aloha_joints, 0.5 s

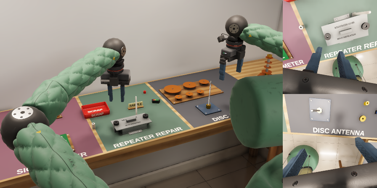R joints 105 84 -87 104 -84 107 -158, 630 -638 987, 0 0 -100, 0 -100 0, 110. L joints 99 6 -89 73 -83 94 -159, 845 -182 943, 1 0 -100, -72 -69 -1, 36. Torso joints 479. Camera -88 461 1560, 68 -56 -47, -64 -76 -2
[1.729, 0.113, -1.552, 1.274, -1.443, 1.642, -2.781, 0.32, 1.829, 1.457, -1.514, 1.824, -1.468, 1.861, -2.760, 1.00, 0.479]

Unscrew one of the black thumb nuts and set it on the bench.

[1.694, 0.114, -1.588, 1.272, -1.459, 1.598, -2.859, 0.32, 1.829, 1.457, -1.514, 1.823, -1.468, 1.861, -2.760, 1.00, 0.479]
